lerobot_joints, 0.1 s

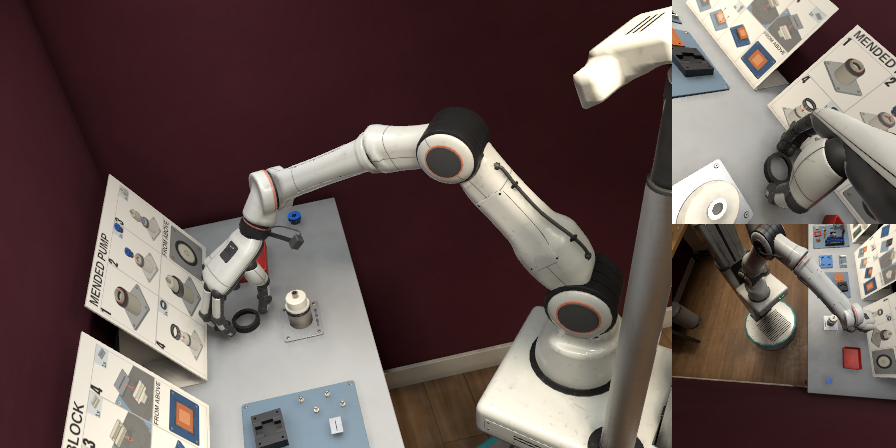R joints -9 33 85 28 56 -97, 696 226 24, 0 0 -100, 41 91 0, 62, tips 22 24 177, 34 106 178, 9 107 178, -14 60 81, -31 58 73. Torso joints 423. Base. Camera -155 887 1069, 50 -60 -62, -82 -55 -14
{"j1.pos": -9.1, "j2.pos": 33.2, "j3.pos": 85.1, "j4.pos": 27.7, "j5.pos": 55.7, "j6.pos": -97.3, "grip.pos": 45, "thumb_x.pos": 21.7, "thumb_y.pos": 23.7, "thumb_z.pos": 176.7, "index_x.pos": 34.5, "index_y.pos": 106.3, "index_z.pos": 178.4, "middle_x.pos": 9.3, "middle_y.pos": 107.4, "middle_z.pos": 177.9, "ring_x.pos": -14.2, "ring_y.pos": 59.8, "ring_z.pos": 81.1, "little_x.pos": -31.4, "little_y.pos": 58.4, "little_z.pos": 73.5, "t1.pos": 423.0, "forward.pos": 0.0, "left.pos": 0.0, "turn_left.pos": 0.0}

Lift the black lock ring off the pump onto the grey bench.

{"j1.pos": -9.1, "j2.pos": 32.2, "j3.pos": 84.1, "j4.pos": 25.9, "j5.pos": 57.4, "j6.pos": -96.0, "grip.pos": 65, "thumb_x.pos": 21.7, "thumb_y.pos": 9.3, "thumb_z.pos": 176.7, "index_x.pos": 33.5, "index_y.pos": 123.6, "index_z.pos": 178.4, "middle_x.pos": 9.3, "middle_y.pos": 122.6, "middle_z.pos": 177.9, "ring_x.pos": -14.2, "ring_y.pos": 57.8, "ring_z.pos": 88.3, "little_x.pos": -30.3, "little_y.pos": 57.0, "little_z.pos": 79.4, "t1.pos": 423.0, "forward.pos": 0.0, "left.pos": 0.0, "turn_left.pos": 0.0}
